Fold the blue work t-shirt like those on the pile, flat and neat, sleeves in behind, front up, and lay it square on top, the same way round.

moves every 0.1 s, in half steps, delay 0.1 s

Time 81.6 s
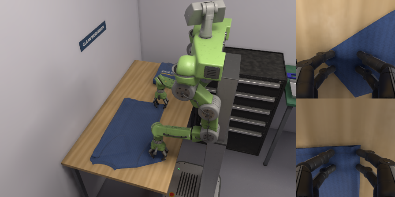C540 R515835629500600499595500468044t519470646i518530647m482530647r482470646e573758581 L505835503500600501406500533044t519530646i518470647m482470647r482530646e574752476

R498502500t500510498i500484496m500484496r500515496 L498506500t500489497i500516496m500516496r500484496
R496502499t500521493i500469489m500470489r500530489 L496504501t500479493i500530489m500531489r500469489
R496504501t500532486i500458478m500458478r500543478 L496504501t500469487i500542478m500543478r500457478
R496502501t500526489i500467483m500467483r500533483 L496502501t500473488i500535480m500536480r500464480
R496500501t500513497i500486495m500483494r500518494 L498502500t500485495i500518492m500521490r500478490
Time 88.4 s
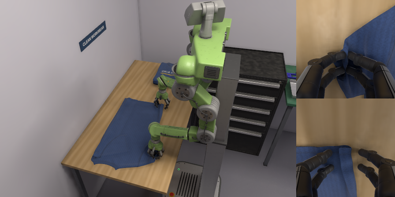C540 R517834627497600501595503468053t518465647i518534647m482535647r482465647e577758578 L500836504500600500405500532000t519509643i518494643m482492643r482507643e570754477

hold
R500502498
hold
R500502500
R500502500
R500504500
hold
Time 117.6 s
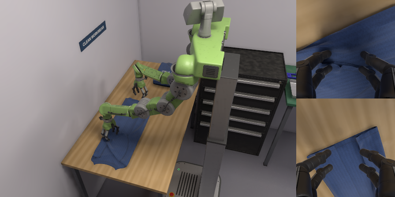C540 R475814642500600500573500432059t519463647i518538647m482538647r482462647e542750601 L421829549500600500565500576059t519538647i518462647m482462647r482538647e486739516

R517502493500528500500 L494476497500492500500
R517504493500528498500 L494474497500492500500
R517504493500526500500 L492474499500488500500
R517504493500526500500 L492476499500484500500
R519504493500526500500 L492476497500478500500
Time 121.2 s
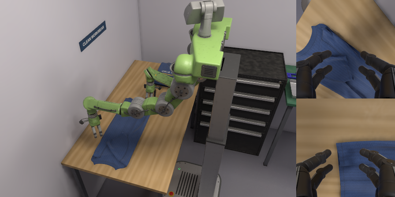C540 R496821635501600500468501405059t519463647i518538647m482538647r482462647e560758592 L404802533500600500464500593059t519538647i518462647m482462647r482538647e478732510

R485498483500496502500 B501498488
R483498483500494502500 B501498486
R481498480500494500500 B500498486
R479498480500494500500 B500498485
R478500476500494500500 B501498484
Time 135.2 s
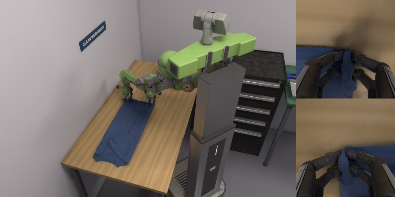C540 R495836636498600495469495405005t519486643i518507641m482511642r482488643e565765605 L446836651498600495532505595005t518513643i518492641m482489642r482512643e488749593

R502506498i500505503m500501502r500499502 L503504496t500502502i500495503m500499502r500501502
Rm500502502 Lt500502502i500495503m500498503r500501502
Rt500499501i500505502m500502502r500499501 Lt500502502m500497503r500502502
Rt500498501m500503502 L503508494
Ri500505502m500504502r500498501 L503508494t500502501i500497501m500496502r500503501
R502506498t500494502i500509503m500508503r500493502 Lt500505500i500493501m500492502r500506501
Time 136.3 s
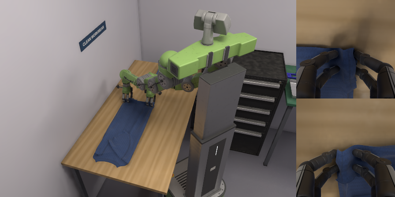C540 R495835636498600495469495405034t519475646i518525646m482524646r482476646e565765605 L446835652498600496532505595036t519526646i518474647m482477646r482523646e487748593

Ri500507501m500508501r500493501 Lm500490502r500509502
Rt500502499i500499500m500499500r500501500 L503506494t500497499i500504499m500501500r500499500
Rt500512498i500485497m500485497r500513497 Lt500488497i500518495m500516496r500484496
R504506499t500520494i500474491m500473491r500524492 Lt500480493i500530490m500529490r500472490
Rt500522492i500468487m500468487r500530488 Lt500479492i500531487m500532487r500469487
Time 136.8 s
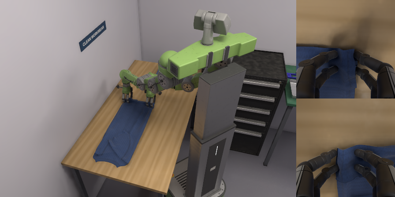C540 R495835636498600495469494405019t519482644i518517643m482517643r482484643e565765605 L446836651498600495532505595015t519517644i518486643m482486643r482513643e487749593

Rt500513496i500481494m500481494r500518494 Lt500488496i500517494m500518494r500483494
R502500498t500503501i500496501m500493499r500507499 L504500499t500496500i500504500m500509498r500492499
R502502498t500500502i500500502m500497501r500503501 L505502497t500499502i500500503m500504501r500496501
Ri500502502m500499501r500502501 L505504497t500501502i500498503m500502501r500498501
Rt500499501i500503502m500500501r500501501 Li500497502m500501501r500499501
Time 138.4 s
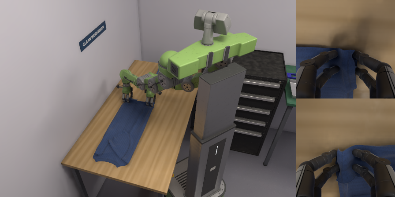C540 R495835636498600495469495405029t518476647i518522646m482522646r482478646e565765606 L446835652498600496532505595031t519523647i518476647m482479646r482521646e487748593

Rt500520493i500473489m500472489r500528489 L503506494t500483495i500523492m500521493r500479493
Rt500521491i500471486m500470486r500529486 Lt500479491i500530486m500530486r500471486
Rt500514494i500481491m500479490r500521490 Lt500483493i500524489m500524489r500476489
Rt500508498i500489496m500485495r500515495 L504502499t500490497i500513495m500516494r500484494
R504504499t500504500i500494499m500491498r500509498 Lt500495499i500506498m500510497r500491497
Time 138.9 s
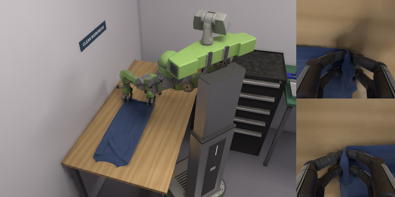C540 R495836636498600495469494405002t518490643i518507642m482510643r482490643e566765605 L446836651498600495532505595001t519509643i518493642m482490642r482509642e487749593

Rt500501500i500497500m500494499r500506499 L505504497t500498500i500503500m500506499r500495499
Rt500501501i500499501m500496500r500504500 Lt500499500i500501501m500504500r500497500
Rt500500501i500501501m500498500r500502500 Lt500501501i500499502m500502501r500499501
Ri500501501r500502500 Li500499501m500501501r500499501
Rt500498501i500504502m500501502r500499501 L503506496t500502501i500497502m500499502r500501501
Rt500502501i500501503m500505503r500496502 L503506496t500499502i500500503m500494503r500499502
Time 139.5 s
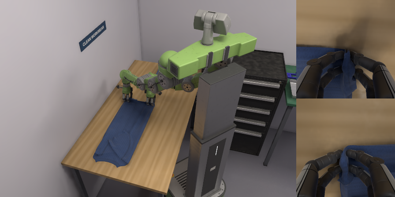C540 R495835636498600495469495405005t518488645i518508644m482511644r482489645e566765605 L446835651498600496532505595005t519511645i518490644m482489644r482511645e487748593

hold
Rt500504501m500505502 Lt500497501i500502501
R502508498t500505500i500498501 L503506494t500495500i500505500r500497501
Rt500506499 Lt500494500r500496501
R503508496t500507499i500497501 Lt500494500i500506500r500495500
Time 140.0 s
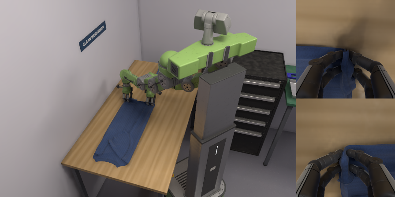C540 R495835636498600495469495405003t518490648i518509646m482513646r482486646e565765606 L446835652498600496532505595003t519509648i518490647m482486646r482509647e488748593

R503506496t500506497i500496498m500497499r500505498 Lt500493499i500501499r500494500
Rt500514493i500483492m500484493r500518492 Lt500498499r500494500
Rt500523487i500473484m500473486r500529485 L503508494t500498498r500493499
R502506498t500525486i500470482m500472485r500529484 Lt500492496i500511496m500506498r500492496
Lt500483492i500523490m500518493r500482489
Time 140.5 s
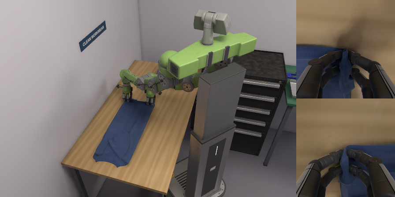C540 R495835636498600495469495405001t518491647i518508645m482510644r482491645e565765605 L446835652498600496532505595002t519507647i518489647m482484646r482504647e488748593

Rt500524487 L503506492t500476487i500533482m500529486r500472481
R502506498 Lt500474485i500535479m500531484r500470479
Lr500470480
hold
L503506494
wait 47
R504500499 L505500497
R504494501502502500500 L504496499
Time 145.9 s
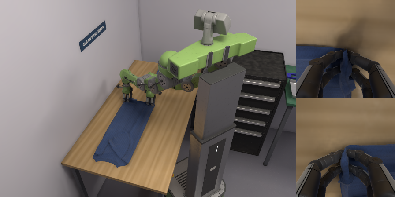C540 R495835636499600495469495405001t518491647i518508645m482509644r482491645e565765605 L446835652498600496532505595000t519506647i518490647m482486645r482504646e488749592

R505488505504502501500 L506488503
R505480505504500501500 L507478505502498498500
R507472507504500501500 L507472507504498501500
R507468509504500501500 L507468507506500501500
R508466512504500501500 L508464512
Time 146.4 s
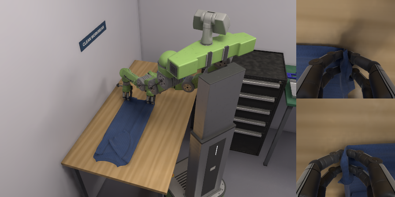C540 R496830638498600498468497405001t518491647i518508645m482509644r482491645e567765605 L447830653498600497531503595000t519506647i518490647m482486645r482504646e489750591

R507462516506500501500 L508462514504500499500
R509460518508500499500 L509460520508500499500
R511458520508500499500 L511458520510500502500
R510456524510500502500 L512456522510498502500
R512456524510500502500 L512456524510498502500
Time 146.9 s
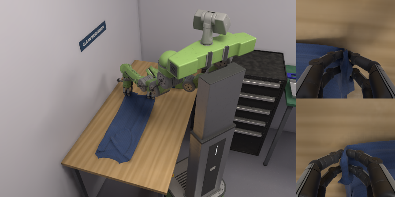C540 R498820643497600504468503405001t518491647i518508645m482509644r482491645e568764605 L449820659498600504531497595000t519506647i518490647m482486645r482504646e491750590

R514456527510500500500 L513456529511500504500
R515458529510500500500 L513458531511500504500
R513460531510500502500 L513458531510500502500
R513460533510500502500 L513458531510500502500
R515460531510500500500 L515460531512498502500
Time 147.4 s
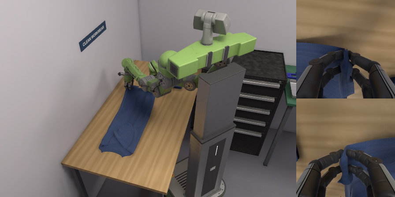C540 R501808651496599514468512406001t518491647i518508645m482509644r482490645e570763606 L451808668495599514531488594000t519506647i518490647m482486645r482504646e493749592

R515460531510500500500 L515458531512498502500
R513458533510500500500 L513458531512500502500
R513458533510500502500 L513458531512500502500
R513460531510498502500 L513458531512500502500
R515460531512498500500 L513458531511498504500
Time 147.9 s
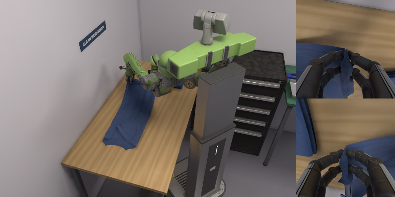C540 R504797661495597522468520407001t518491647i518508645m482509644r482490645e570760608 L454798677493597524531479593000t519506647i518490647m482486645r482504646e495747594

R515458529510500500500 L513458529511498504500
R513456529510500500500 L513458529512498502500
R511458528508500499500 L513458529512498502500
R511458528508500501500 L511458528514498502500
R513456529508500501500 L511458528514498502500i500534480
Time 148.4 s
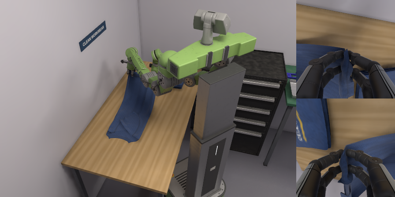C540 R507786669494595531469528409001t518491647i518508645m482509644r482490645e570756611 L457787686490593534529470591000t519506647i518490647m482486645r482504646e496744596

R513456529508500499500 L512456526512498502500
R513458529508498499500 L514458527512496502500
R513458529508498499500 L513458529514496502500
R513456529510500500500 L511458528514498502500
R512456526510500500500 L512456526514498502500m500529485
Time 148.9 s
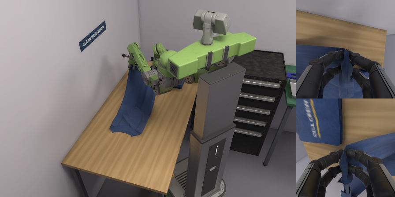C540 R510775678494592538470534411001t518491647i518508645m482509644r482490645e569752614 L460775694487588545528460587000t518506647i518490647m482487645r482504646e498742598

R512458526508500501500 L512458526512498502500
R513456529508500501500 L511458528512498502500
R513456529508498499500 L513458529514498502500
R512460526508498499500 L512460526514496502500
R512462524508500501500 L510462524512496502500
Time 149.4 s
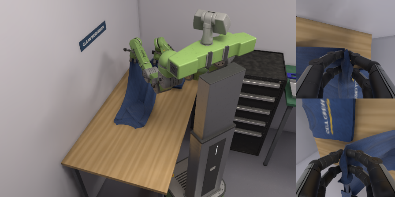C540 R512764686493589544471541413001t518491647i518508645m482508644r482490645e568747618 L463764703485582554527450583000t518507647i518490647m482487645r482504646e499738601

R513464520508500501500 L511464520510498502500
R509468518506500499500 L509468518510498502500
R507472516506500499500 L507472516510498502500
R508476514 L506476513508498503500
R506480511504500501500 L506480511506500503500
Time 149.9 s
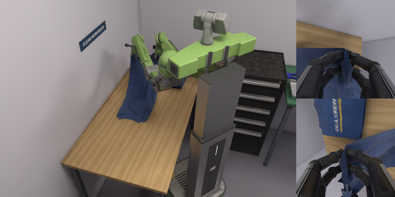C540 R514755693493587549471546416000t518491647i518507645m482508644r482490645e567744620 L465755709482577561526444579000t518507647i518490647m482487645r482504646e501736603

R507482507 L505484509504500501500
R505486505 L503488505504498501500
R504492501502500500500
L502498498502500500500
hold
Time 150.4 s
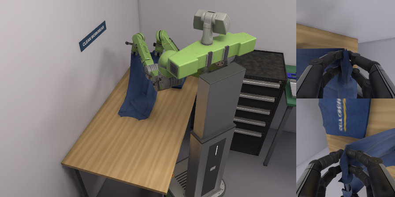C540 R515752695493586551471547417000t518491647i518507645m482508644r482490645e567742621 L465753711481575563525442577000t518507647i518490647m482487645r482504646e501735604

hold
hold
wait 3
R501500494 L499500494498500500500
R498504489498500500500 L498504489
R496508485 L496506485498502500500
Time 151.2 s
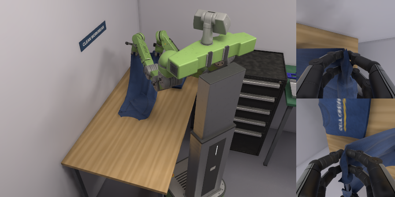C540 R515753694494586550471546416000t518491647i518507645m482508644r482490646e567743621 L465753710482576562525442578000t518507647i518490647m482487645r482504646e501735603

R495508481498500500500 L495510481496502499500
R494512479496500501500 L494512477494502499500
R494514477494500501500 L492514474492502501500
R493518472494500499500 L493516470490502500500
R491520468492500499500 L492520466490504498500
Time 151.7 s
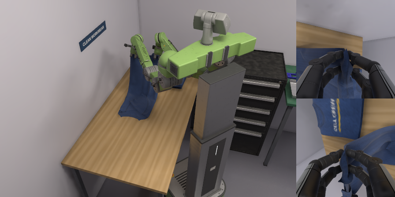C540 R513757688494588546471543414000t518491647i518507645m482508644r482490645e567744618 L463757704483580558527447581000t518507647i518490647m482487645r482504646e500737601

R490524464492500499500 L490522464490504498500
R487524459492502499500 L488524461488504498500
R487524457490502500500 L489524459488502498500
R487526457490500500500 L487524457488502498500
R487526457490500500500 L488524455488502498500
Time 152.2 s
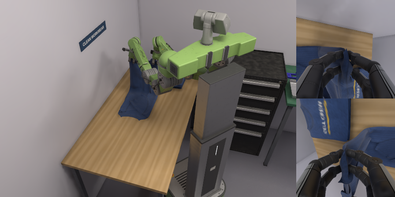C540 R509764678495592539471536411001t518491647i518508645m482508644r482490645e566746615 L460764694487586550528455585000t518507647i518490647m482487645r482504646e497741597

R489524458490502500500 L487524457489504496500
R489524458490502500500 L487524457489504496500
R487524457490500498500 L487524457488502498500
R489524458488500498500 L489524458488502498500
R489524456488502500500 L489524458489502496500
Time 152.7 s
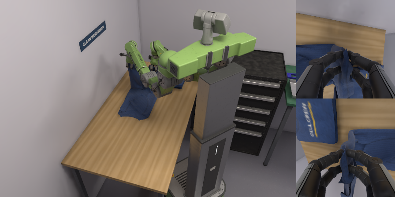C540 R505772666496595530470527409001t518491647i518508645m482508644r482490645e566748611 L456772682490591541530463588000t519507647i518490647m482487645r482504646e495744592

R489524458490502500500 L487524457488502498500
R489524458490500500500 L487524457488502498500
R491526460490500500500 L489526459490502496500
R491528460490500500500 L489526459492502497500
R489528459489500502500 L489528459492502497500
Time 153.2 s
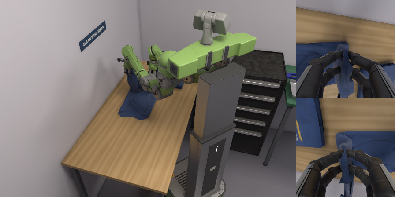C540 R501779655497598521469519407001t518491647i518508645m482509644r482490645e565750608 L452779670494594533530470591000t519506647i518490647m482487645r482504646e493747588

R489528459491500503500 L489528459495502495500
R490528462492500501500 L491528460495502495500
R491530460490500500500 L489528459492502497500
R491528460489500502500 L488528461492502497500
R490530462489500502500 L490530462492502497500
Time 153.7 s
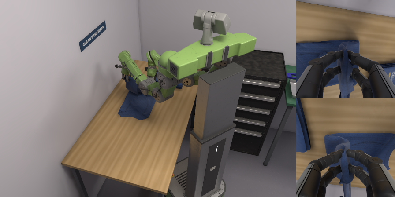C540 R498788644496599512469510405001t518491647i518508645m482509644r482490645e565755605 L448788660498596527531474592000t519506647i518490647m482487645r482504646e492751582

R490530462490500500500 L490530462492502497500
R490530464492500501500 L488532461492500497500
R492532464491500503500 L488530461492500497500
R492532462489500502500 L490532462495502495500
R492532464492500501500 L492532462497502495500
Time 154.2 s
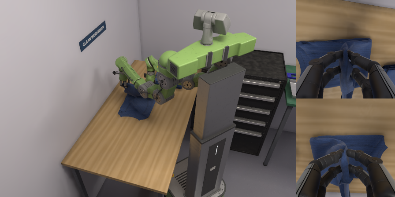C540 R495797633495600503469502405001t518491647i518508645m482509644r482490645e565759602 L445797649503598522531479593000t519506647i518490647m482486645r482504646e491754577

R492532464494500501500 L492532464
R492532464493500503500 L490532464498500498500
R492532466493500503500 L492532466
R493532470494500501500 L493532468500500498500
R495528473494500501500 L495528473
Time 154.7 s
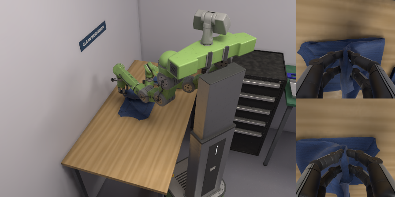C540 R492806624495600498469496405001t518491647i518508645m482509644r482490645e565763600 L442806640505598521531478593000t519506647i518490647m482486645r482504646e491759571

R494524475 L494524475
R496522479496500501500 L496520479500502498500
R499518484 L497518481
R498516486498500502500 L497516483
R500512488498500502500 L498512487
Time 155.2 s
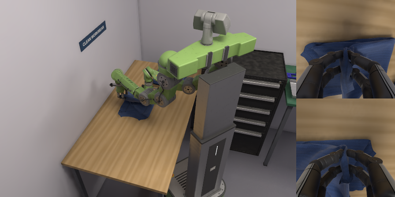C540 R490813619495600494469493405001t518491647i518508645m482509644r482490645e565765598 L440812634507597521531478592000t519506647i518490647m482486645r482504646e491762568

R502508490498500502500 L499508492
hold
hold
R502498498
L502498498
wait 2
L504496499
hold
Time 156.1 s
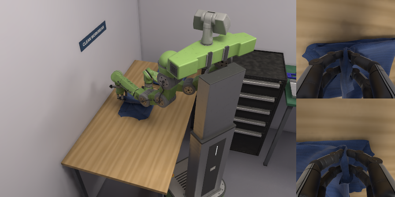C540 R489814617494600493469492405001t518491647i518508645m482509644r482490645e566766598 L440814633507597521531478592000t519506647i518490647m482486645r482504646e491762567

hold
hold
R501506494498500500500 L503506494
R498516489496500501500 L502514488498500500500
R496518487 L498518486
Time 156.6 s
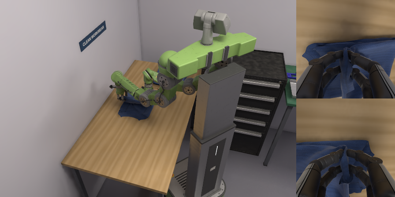C540 R489816616494599492469490405001t518491647i518508645m482509644r482490645e565766598 L440815632507598521531478592000t519506647i518490647m482486645r482504646e492763566

R498516487498502502500 L498518487
R498516487498502502500 L500518488
R500516488498500502500 L500516488498498500500
R500514490498500502500 L500514488
R499514492496500501500 L500514490500500502500
